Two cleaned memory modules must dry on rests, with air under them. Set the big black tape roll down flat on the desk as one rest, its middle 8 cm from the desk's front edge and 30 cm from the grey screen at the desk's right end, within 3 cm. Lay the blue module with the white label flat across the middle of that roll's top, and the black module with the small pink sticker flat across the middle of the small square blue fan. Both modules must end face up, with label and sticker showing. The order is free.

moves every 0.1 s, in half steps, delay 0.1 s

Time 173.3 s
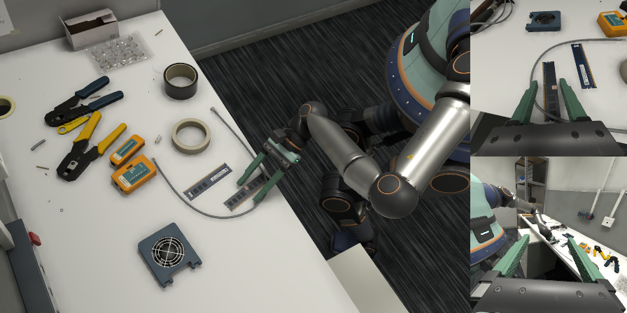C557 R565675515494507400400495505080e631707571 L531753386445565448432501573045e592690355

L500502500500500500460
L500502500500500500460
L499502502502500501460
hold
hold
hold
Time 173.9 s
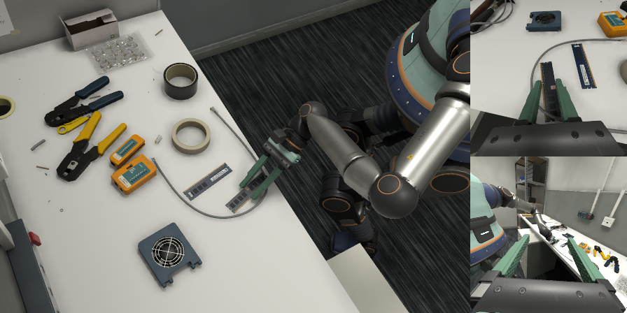C557 R565675515494507400400495505080e631707572 L531753386445565448432500573029e592690355

L496500501
L489496501
L477490501
L461484502
L460474502
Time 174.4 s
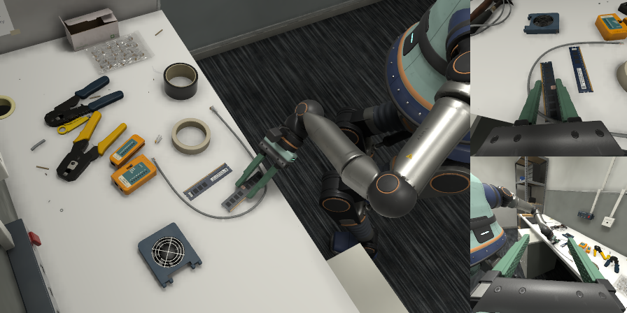C557 R565675515494507400400495505080e631707572 L528751386445565448432500573029e592690356

L466460500
L481462500
L494480500
hold
hold
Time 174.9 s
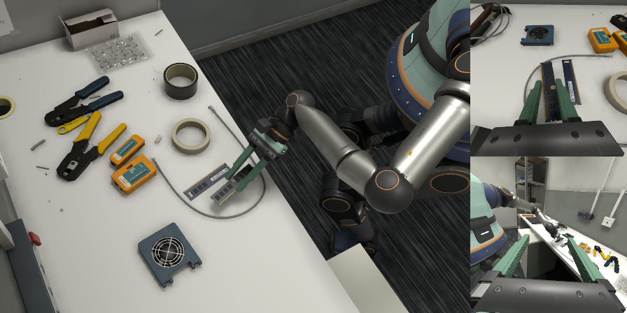C557 R565675515494507400400495505080e631707572 L522744386445565448432500573029e589688357

L481498479
L462496456
L447496437
L440494430
L438494425
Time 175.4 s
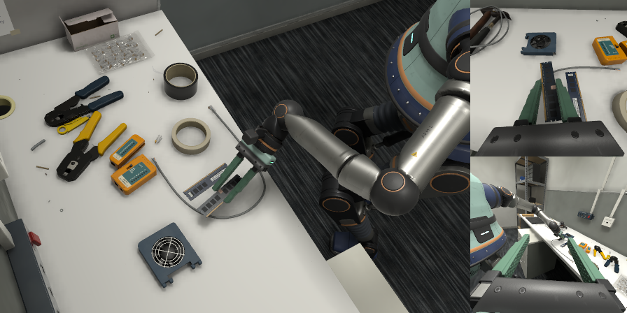C557 R565675515494507400400495505080e631707572 L513744376445565448431500573029e591686355

L436494425
L437494423
L437492423e490492505
L438496425e486496510
L442504431e482502515
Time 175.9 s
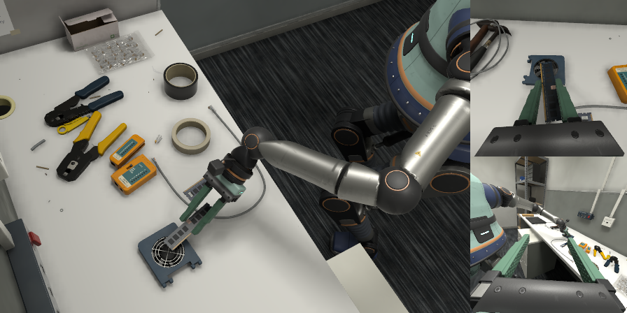C557 R565675515494507400400495505080e631707572 L496742355445565448431500573029e590684354

L454518447
L465528459
L481532479
L494528494
L500518500
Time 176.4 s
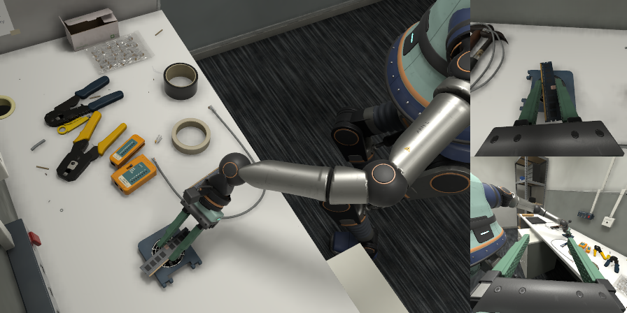C557 R565675515494507400400495505080e631707571 L487747343445565448432500573029e586686359

hold
hold
L501506503501500498516
hold
hold
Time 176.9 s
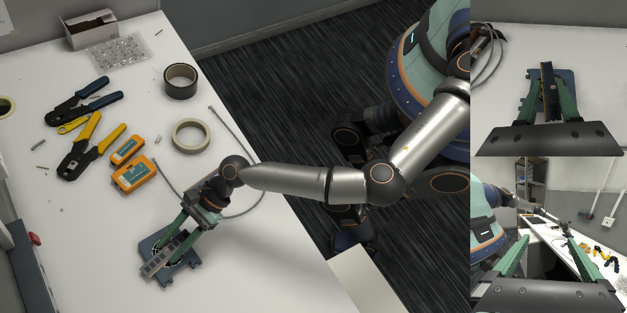C557 R565675515494507400400495505080e631707571 L486749343445565448432500573037e586687360

hold
L502498501
L506474506500500500500
L512448516
L524442543
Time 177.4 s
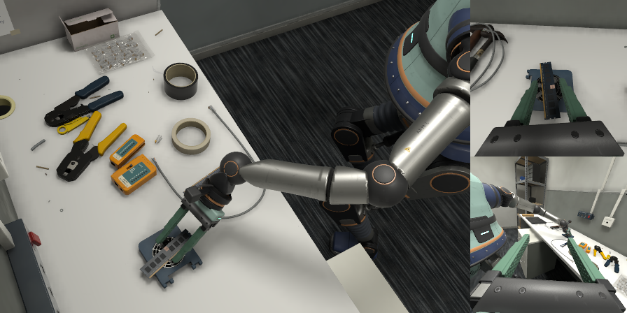C557 R565675515494507400400495505080e631707571 L487745345445565448432500573045e586686359

L535452568
L540474584500502500500
L542496591
L542510593498500499500
L542514593e483512520
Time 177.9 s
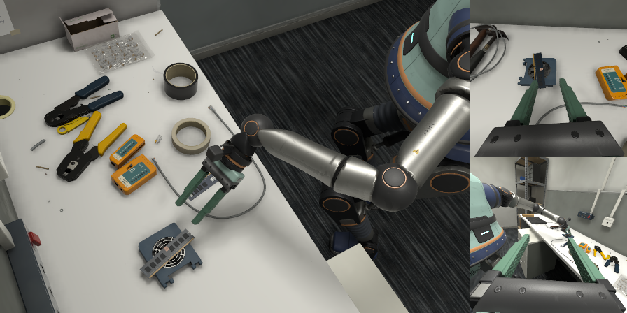C557 R565675515494507400400495505080e631707571 L497737365444565449433500574045e589683356

L542514591499500502500
L537512588499502502500
L534512576
L528510564
L521508547
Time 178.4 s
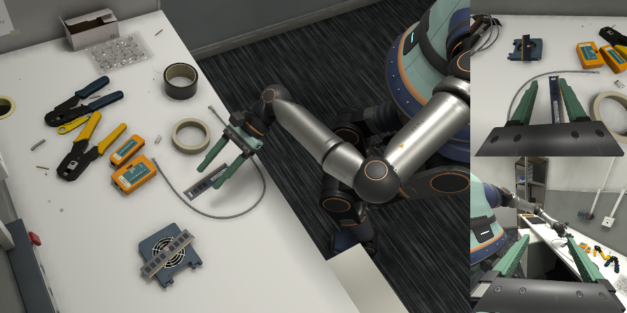C557 R565675515494507400400495505080e631706571 L507741388443564449433500575045e584688362

L515506532
L508502515
hold
hold
L494520498
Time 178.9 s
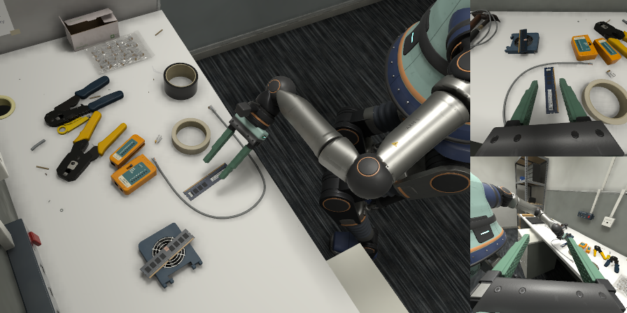C557 R565675515494507400400495505080e631706571 L510742394443564449433500574045e582691365

L491538495
L494546494
L495540496
L497532497
L497524497
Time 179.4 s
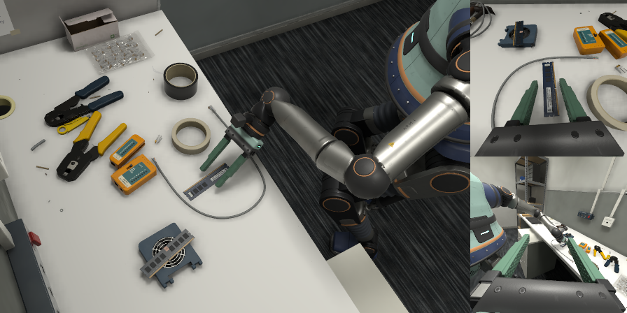C557 R565675515494507400400495505080e631706571 L508751393443564449433500574045e583694367

L498512499
L500506500
L500506500500500500460
L500506500500500500460
L500506500503500499460
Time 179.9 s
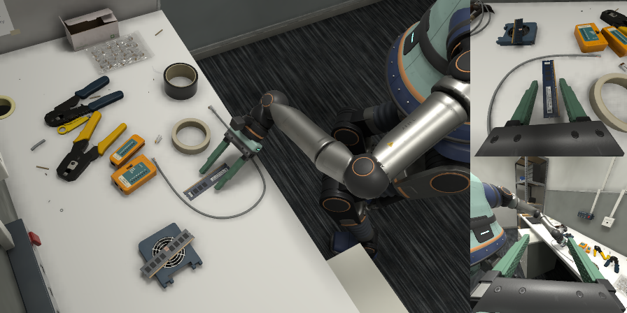C557 R565675515494507400400495505080e631706571 L508753392443563447433501574040e583695368

L497506503503502499464
hold
hold
L499498502
L497482501
L498466499502500501500
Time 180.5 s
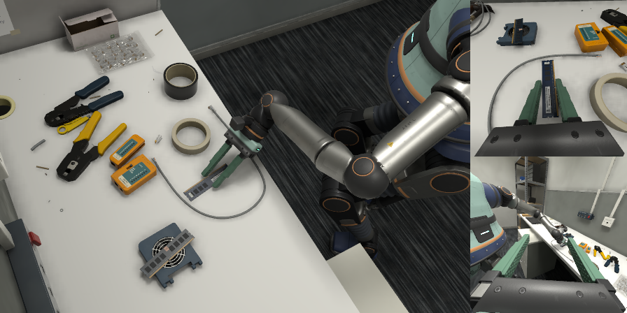C557 R565675515494507400400495505080e631706571 L508753392443564448433501574029e583695368

L500456500
L500464500
hold
hold
hold
